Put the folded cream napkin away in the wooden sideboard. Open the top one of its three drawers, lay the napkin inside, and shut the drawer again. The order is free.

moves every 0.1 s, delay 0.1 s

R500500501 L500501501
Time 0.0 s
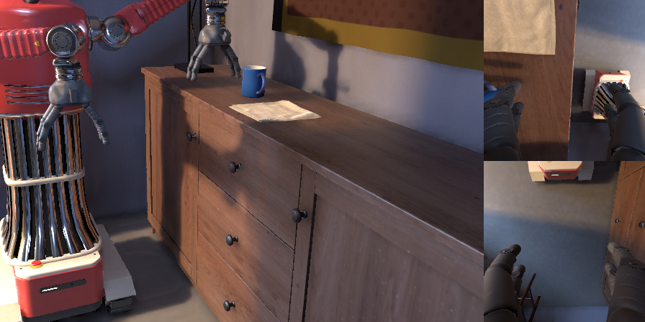C520 R402600542500600500588500547126t518426647i518574647m482574647r482426647e321550543 L480574642500600500412500453126t518574647i518426647m482426647r482574647e458507721

hold
L499501502
R499501500 L499501503500499501500
L499502504499499501500e501506505
L499503505499498501500e502510507
L498504506499498502500e502511508
L498505507499498502500e502512508
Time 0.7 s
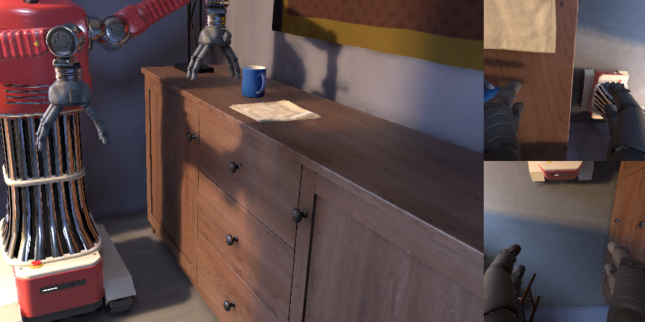C520 R402600542500600500588500547126t518426647i518574647m482574647r482426647e321551543 L479575643499600499412498452126t518574647i518426647m482426647r482574647e459510723

L497506507499497503500e503515509
L497506507499497503500e504517508
L496507506499498503500e504519509
L494508505498498503500e504521509
L493509504499498504500e506523507
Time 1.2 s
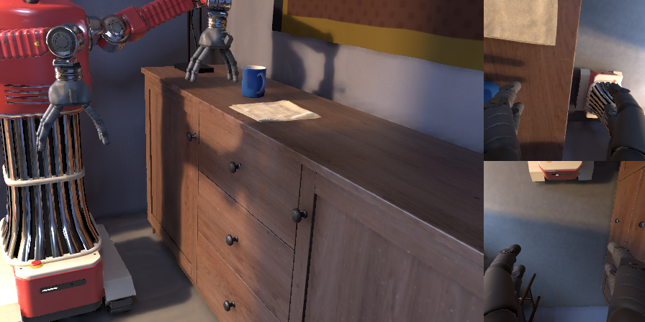C520 R402600542500600500588500547126t518426647i518574647m482574647r482426647e321551543 L478577646494600497415493448126t518574647i518426647m482426647r482574647e460518728

L492509503499499504500e507525505
L492509501499500504500e507525503
L490509499499500504500e508526500
L489508497500501504500e509525498
L489507494500502503500e511527494
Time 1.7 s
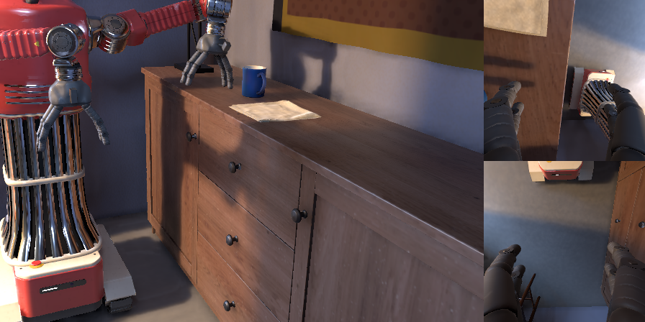C520 R402600542500600500588500547126t518426647i518574647m482574647r482426647e321551543 L474582647487599494417486447126t518574647i518426647m482426647r482574647e464531730

L489507493500502502500e511525490
L488506491500503502500e511524488
L487504490500504501500e511521485
L488502489501504500500e511517484
L488500489501504499500e511514484
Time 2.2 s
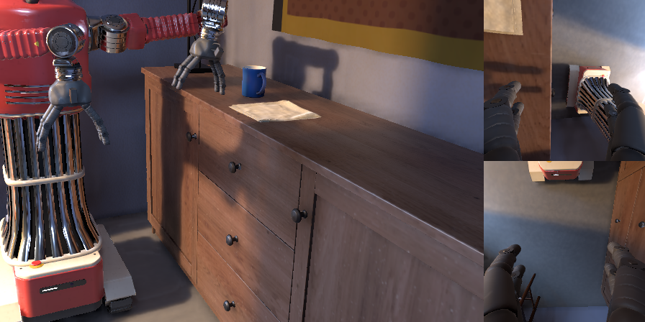C520 R402600542500600500588500547126t518426647i518574647m482574647r482426647e321551543 L467584642482598495415482451126t518574647i518426647m482426647r482574647e469543726

L488500489501505498500e510512481
L489498489501505498500
L490497489501504497500
L491495490501505496500e509505480
Re500498500 L492495491502505496500e507501480
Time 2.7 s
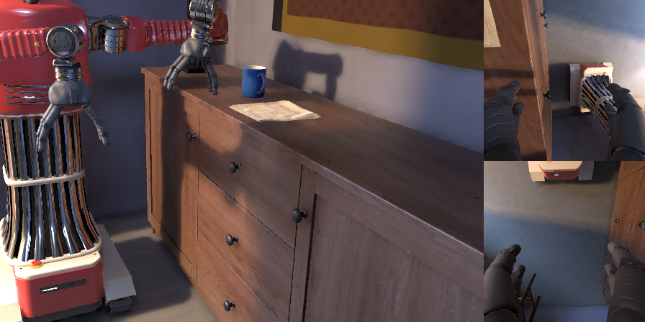C520 R402600542500600500588500547126t518426647i518574647m482574647r482426647e321551543 L462583636486599498410486458126t518574647i518426647m482426647r482574647e474549716

L493495491502504496500e507499481
L493493491501503495500e507497481
L493492492501503494500e506495483
L495494496501503495500e504496486
L497495496501503496500e503496487
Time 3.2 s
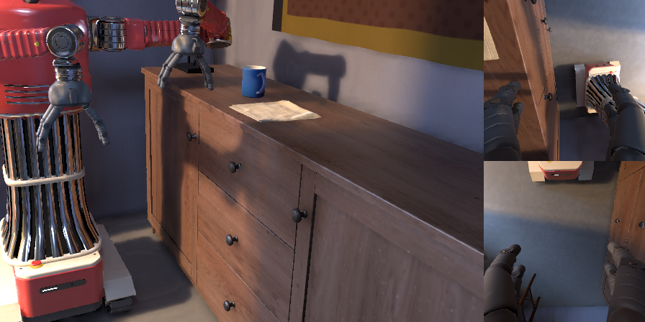C520 R402600542500600500588500547126t518426647i518574647m482574647r482426647e321550543 L459580631494600502407495464126t518574647i518426647m482426647r482574647e478549706

L497496496501502496500e503496489
L497496497501501497500e502496490
L498497498500501498500e501497492
L499498499500501498500e501497496
hold
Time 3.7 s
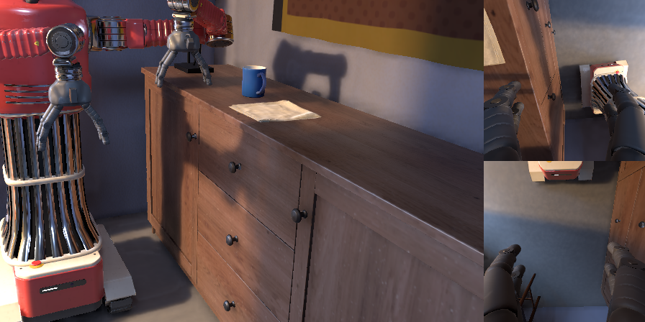C520 R402600542500600500588500547126t518426647i518574647m482574647r482426647e321550543 L458577629501600504406502467126t518574647i518426647m482426647r482574647e479547701

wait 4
L499501501
hold
hold
R487500504 L502508489501506501500t500499500i500501500m500501500r500499500
R473499507 L504515476503513501500t500495500i500505500m500505500r500495500
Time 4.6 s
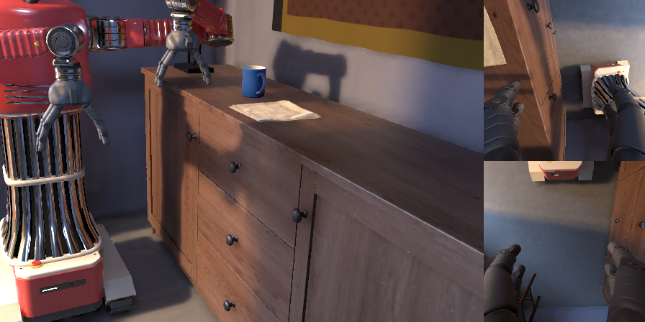C520 R402600542500600500588500547126t518426647i518574647m482574647r482426647e321550543 L458577629502600504405503468126t518574647i518426647m482426647r482574647e479547701

R461499508 L505519470504517501500t500492500i500508500m500508500r500492500
R457499510 L507519472504517501500t500490500i500510500m500510500r500491500
R454498512 L509519476504517500500t500490500i500510500m500510500r500490500
R454498511 L509518478504518500500t500492500i500510500m500510500r500490500
R457498510 L510519479504518500500t500494500i500510500m500510500r500489500
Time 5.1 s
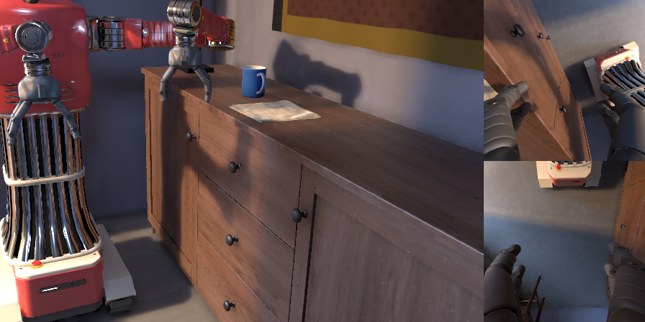C520 R381599546500600500588500547126t518426647i518574647m482574647r482426647e302552537 L462587615502599512400502498104t518560647i518440647m482440647r482561647e481549686

R463498510 L511519480504518499500t500495500i500511500m500511500r500489500
R470499508e473497499 L512519482504518499500t500494500i500511500m500511500r500489500e499501479
R477500505 L512518483504518499500t500493500i500511500m500511500r500489500e499498482
R488500503 L513518484504518498500t500492500i500511500m500511500r500489500e498496482
R496500502 L513518484504518498500t500492500i500511500m500511500r500489500e498498483
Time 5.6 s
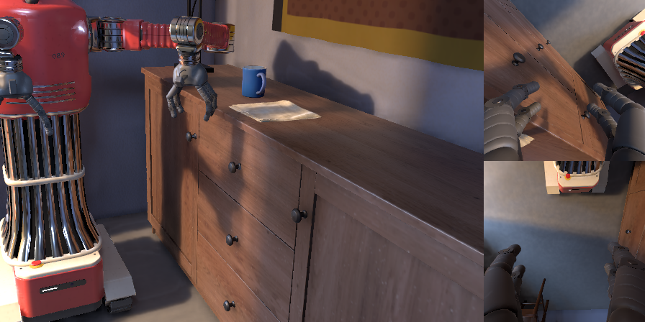C520 R364598550500600500588500547126t518426647i518574647m482574647r482426647e285552535 L468596605507598518405501531078t518550647i518456647m482456647r482544647e481551674

L513518485504518498500t500492500i500511500m500511500r500489500
L514520485503518498500t500492500i500505500m500505500r500495500
L514520485503518498500t500492500i500505500m500505500r500495500
L515520487504518497500t500491500i500504500m500504500r500496500
L516520486503518497500t500495500
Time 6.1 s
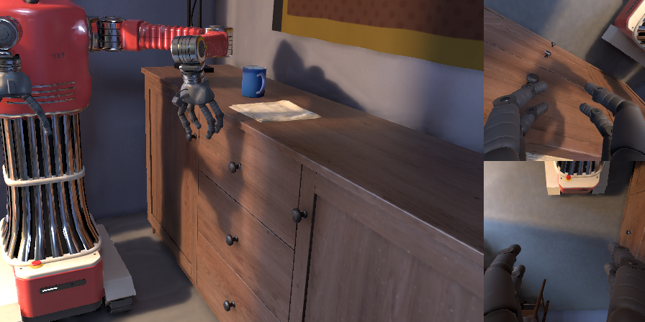C520 R364598550500600500588500547126t518426647i518574647m482574647r482426647e284552536 L476606597517596522420500560053t518537647i518468647m482468647r482532647e480552666

L517521486503518497500t500495500
L518523486503518496500t500493498i500511497m500511497r500489497
L518523486502518496500t500497500i500500499m500500499r500500499
L518522487502516497500i500498500m500498500r500502500
L516519490501512497500
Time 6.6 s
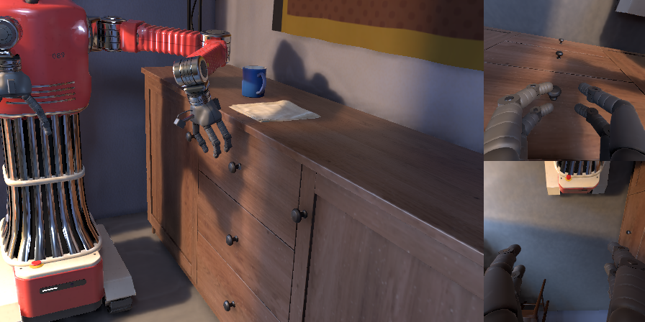C520 R364598550500600500588500547126t518426647i518574647m482574647r482426647e284552536 L486618589529593520444500583039t518529646i518474646m482474646r482526646e479556659

L509511494500507498500
hold
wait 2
L500501501
hold
hold
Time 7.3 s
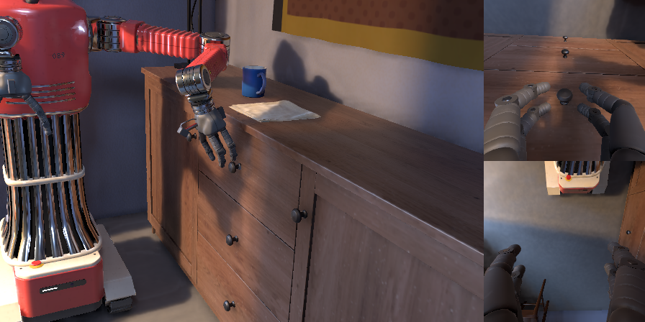C520 R364598550500600500588500547126t518426647i518574647m482574647r482426647e284552536 L490622587533593518452500587043t518530647i518471646m482471646r482529646e478557657

R499501501
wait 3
L508511505t500496499i500503500m500503500r500497500e501499503
L515521509t500494499i500504500m500504500r500496500
L516524510501500500500t500495500i500504500m500504500r500496500
L511521507t500496500i500504500m500504500r500496500
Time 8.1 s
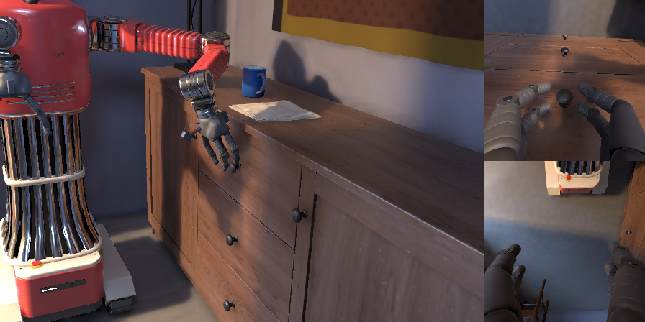C520 R364598550500600500588500547126t518426647i518574647m482574647r482426647e284552536 L492625588533593518451500587039t518527646i518472646m482472646r482528646e479558659

L505512504500500500500t500496500i500504500m500504500r500496500
L502505502t500495500i500504500m500504500r500496500
Lt500496500i500504500m500504500r500496500
Lt500496500i500504500m500504500r500496500
Lt500496500i500504500m500504500r500496500
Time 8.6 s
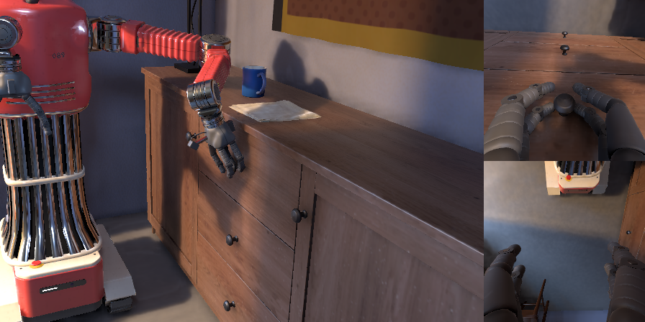C520 R364598550500600500588500547126t518426647i518574647m482574647r482426647e284552536 L496632590533593519451499587024t518519646i518479646m482479646r482521646e479560660

Lt500496500i500504500m500504500r500496500
Lt500496500i500504500m500504500r500496500
Lt500496500i500504500m500504500r500496500
Lt500496500i500504500m500504500r500496500
Lt500496500i500504500m500504500r500495500
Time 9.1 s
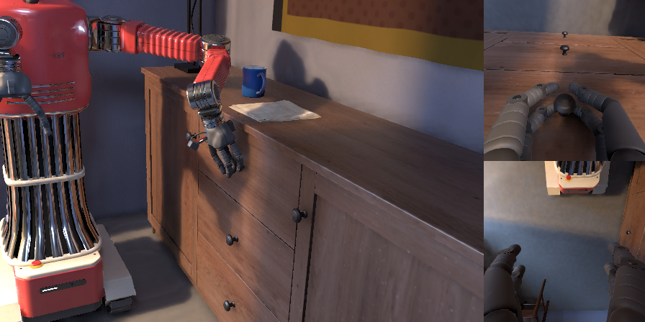C520 R364598550500600500588500547126t518426647i518574647m482574647r482426647e284552536 L496632590533593519451500587012t518513646i518484646m482484646r482516646e479560660

Lt500496500i500504500m500504500r500495500
Lt500496500i500504500m500504500r500495500
Lt500496500i500504500m500501500r500494499
Lt500496500i500504500m500499500r500498499
Li500504500r500499499
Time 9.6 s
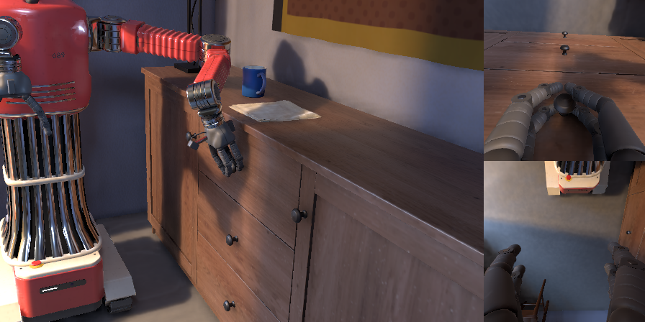C520 R364598550500600500588500547126t518426647i518574647m482574647r482426647e284552536 L496631590533593519451500587000t518506646i518490646m482487647r482513648e479560660

Li500505500
L498500500t500494497i500509496m500511496r500488496
L490500496t500497498i500505497m500507497r500492497
L480500490t500496498m500506498
L466500483
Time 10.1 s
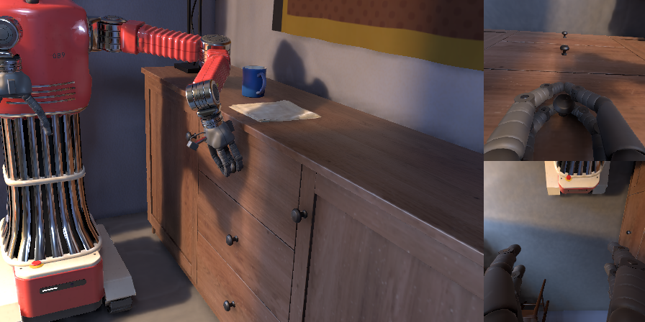C520 R364598550500600500588500547126t518426647i518574647m482574647r482426647e284552536 L496632590533592519451500587000t518505646i518492646m482487647r482512647e479560660

L452500475499501501500m500507498
L445500471
L443500471t500497499
L442500471
L442500471
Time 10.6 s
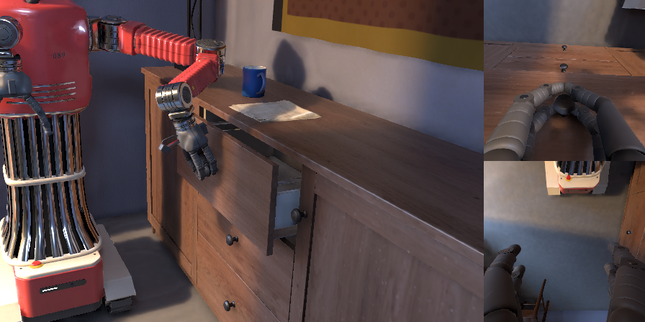C520 R364598550500600500588500547126t518426647i518574647m482574647r482426647e284552536 L479632581533592519451500587000t518505646i518492646m482487647r482513647e475563649

L441500470i500504498r500492497
L442500471
L442500471t500498498
L443500472
L445500473t500498499
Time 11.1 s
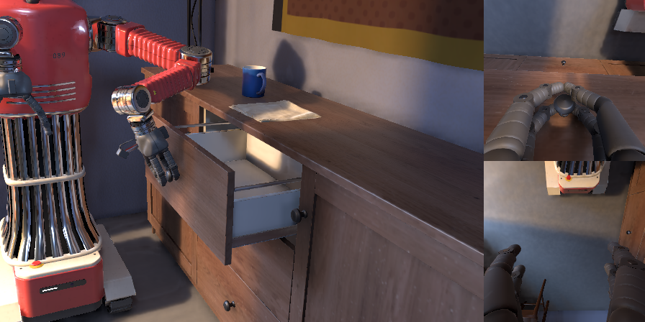C520 R364598550500600500588500547126t518426647i518574647m482574647r482426647e284552536 L452632567533592519451500587000t518505646i518492646m482488647r482513647e465566632

L449500475r500492497
L457500479
L465500483
L476500489
hold
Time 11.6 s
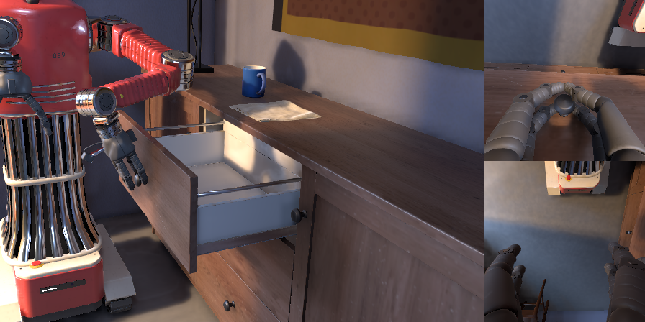C520 R364598550500600500588500547126t518426647i518574647m482574647r482426647e284552536 L434632558533592519451500587000t518505646i518492646m482488647r482513647e454569619

hold
hold
L495500498t500500499i500501499m500504498r500494497e500494498
L498500500t500510500i500492500m500496499r500502498e502492500
L499500500t500520501i500483501m500487500r500512500e501494500
Lt500521501i500480501m500485500r500515500
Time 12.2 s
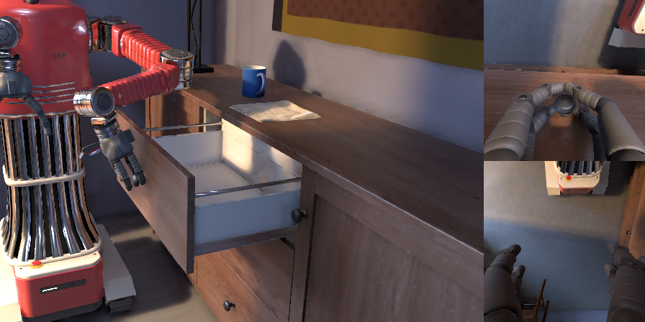C520 R364598550500600500588500547126t518426647i518574647m482574647r482426647e284552535 L434632557533593519451500587001t518508646i518491646m482487646r482513647e453568618

Li500486501m500486500r500514500
Lm500494500r500509500
Lt500501500i500498500r500503500
L499499501r500499500
L496492499e499491497
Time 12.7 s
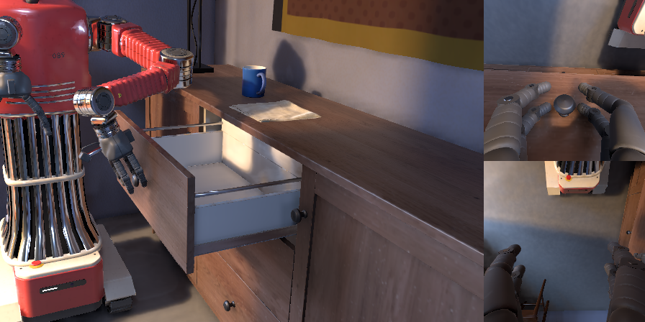C520 R364598550500600500588500547126t518426647i518574647m482574647r482426647e284552536 L434631557533593518451500587041t518528647i518472647m482472647r482530647e453567618

L493482495e496483493
L489472488e490472487
L487467482e485469484
L490461475e480465482
L495459472e477468482
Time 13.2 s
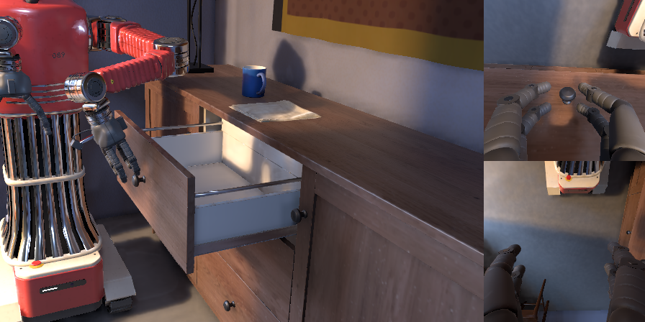C520 R364598550500600500588500547126t518426647i518574647m482574647r482426647e284552536 L430621552533593518451500587040t518528647i518472647m482472647r482528647e450557613

L504456471e477472484
L514457475
L526458481499500501500
L533463491498501502500
L539471505497501504500
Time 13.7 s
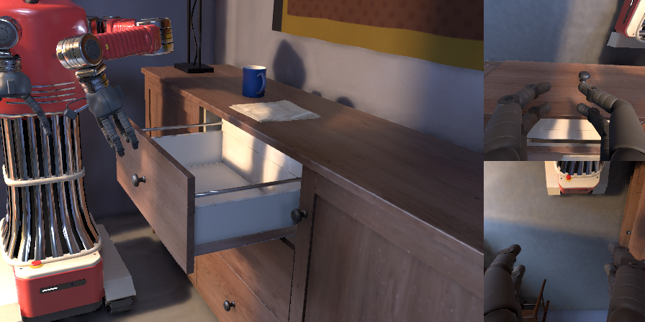C520 R364598550500600500588500547126t518426647i518574647m482574647r482426647e284552536 L434598539532593519451499587040t518528647i518472647m482472647r482528647e440543606

L544477518496500505500
L545486528496500506500e542491535
L545489532496501507500e543493541
L544493535497501507500e539498542
L542496536497500507500e535502543
